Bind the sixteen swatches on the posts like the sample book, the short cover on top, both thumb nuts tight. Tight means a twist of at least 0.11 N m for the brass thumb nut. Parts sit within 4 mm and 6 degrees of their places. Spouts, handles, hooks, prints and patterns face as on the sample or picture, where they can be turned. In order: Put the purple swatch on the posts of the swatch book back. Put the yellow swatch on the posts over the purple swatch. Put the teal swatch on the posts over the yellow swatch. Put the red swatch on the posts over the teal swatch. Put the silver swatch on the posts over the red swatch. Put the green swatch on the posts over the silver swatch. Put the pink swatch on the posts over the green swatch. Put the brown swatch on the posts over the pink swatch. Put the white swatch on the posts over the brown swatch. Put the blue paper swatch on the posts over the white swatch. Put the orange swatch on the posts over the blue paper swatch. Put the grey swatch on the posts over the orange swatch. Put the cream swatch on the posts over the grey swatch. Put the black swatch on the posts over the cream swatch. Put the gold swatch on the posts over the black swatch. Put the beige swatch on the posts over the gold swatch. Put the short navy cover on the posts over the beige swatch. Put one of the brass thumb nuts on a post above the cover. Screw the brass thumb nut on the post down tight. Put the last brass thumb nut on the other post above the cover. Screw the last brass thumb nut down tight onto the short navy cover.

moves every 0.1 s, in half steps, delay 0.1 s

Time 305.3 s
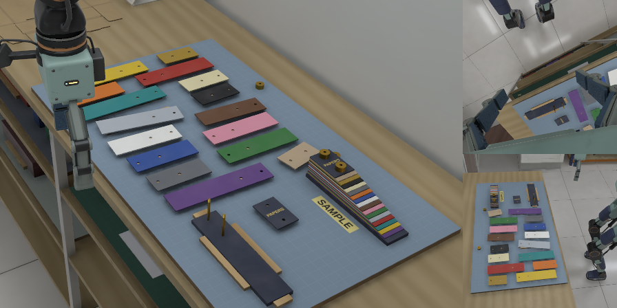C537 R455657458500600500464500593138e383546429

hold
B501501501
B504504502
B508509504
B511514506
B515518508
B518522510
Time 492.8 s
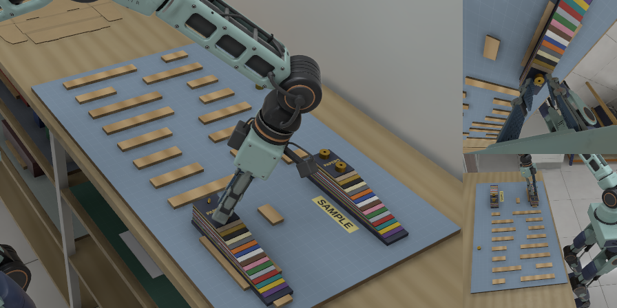C537 R513699483467594509476501403028e460591479

R500500500499500497500
R500500500498500492500e486482492
R500502500494500481500e470464484
R500504500493500471500
R499502502493500467500
R497502501492500464500
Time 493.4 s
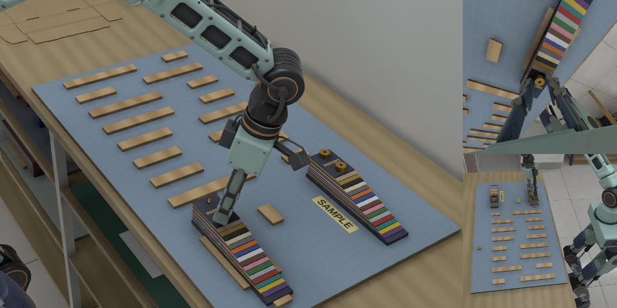C537 R513700483479598505476500403028e454583477

R497502501495500472500
R498500499497500485500
R502500501498500492500
hold
hold
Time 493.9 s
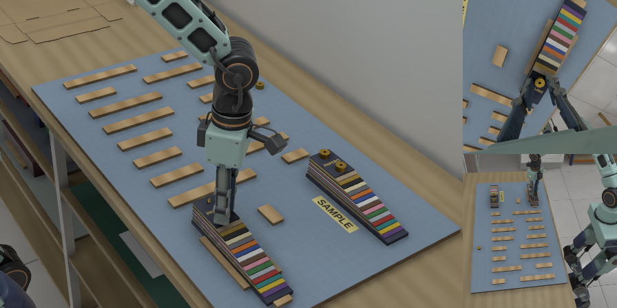C537 R513700483501600500476500403028e446573479

R500500500502498501488
hold
R500500500500500500500
hold
R500500500500500500493
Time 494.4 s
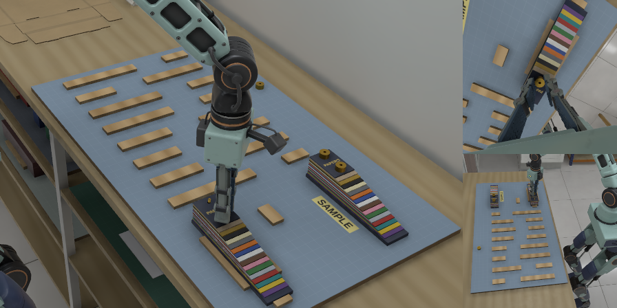C537 R513700483501600500477501403020e446573479

hold
hold
hold
R500502500500528500500
R500502500500558500500
R500502500499580502500
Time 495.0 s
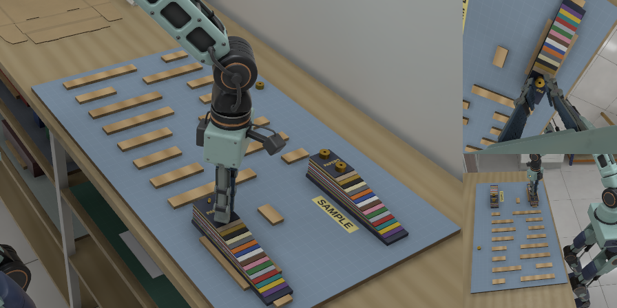C537 R513700483501600501469501405020e446573480

R500502500499596502500
R500502500498604499500
R500502500498606499500
R500502500500604500500
R498502499500604500500
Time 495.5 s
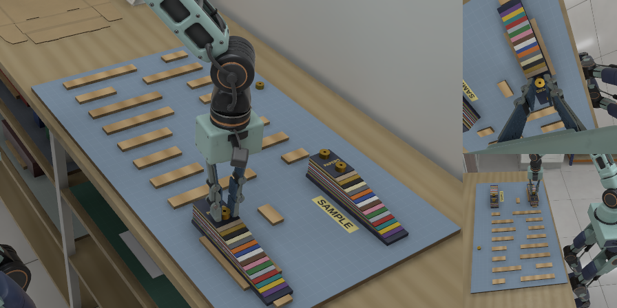C537 R513700483501600500406501465020e448571489

R498502499500606500500
R498502499500606500500
R498502499499604502500
R500502500499606502500
R500502500500604500500
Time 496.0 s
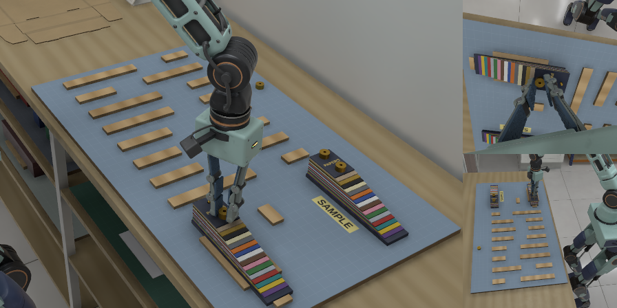C537 R513700483501600500421501561020e449571498

R498502499500604500500
R498502499500606500500
R500504500500606500500
R500504500500606500500
R498504499500606500500
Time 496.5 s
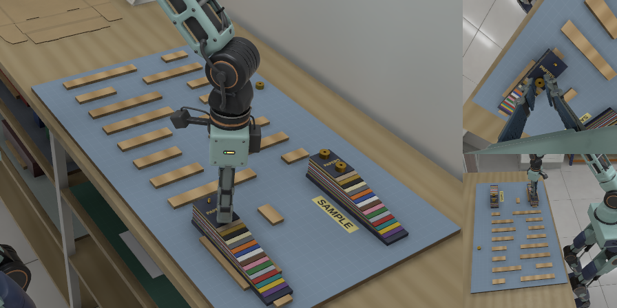C537 R513700483501600500509500600020e451572507

R498504499500604500500
R500504500500606500500
R500504500500604500500
R498502499500604500500
R498502499500606500500e510520544
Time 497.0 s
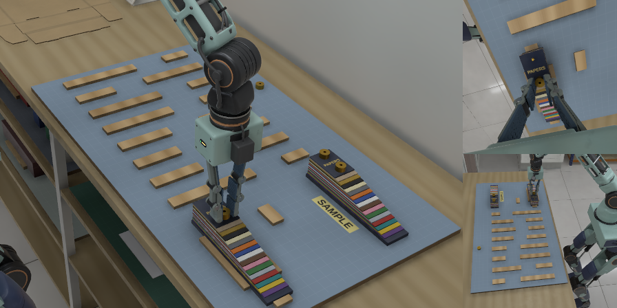C537 R513700483501600500589499546020e453575516

R500504500500606500500
R500504500499606502500
R500504500500604500500
R500504500500604500500
R500504500500604500500
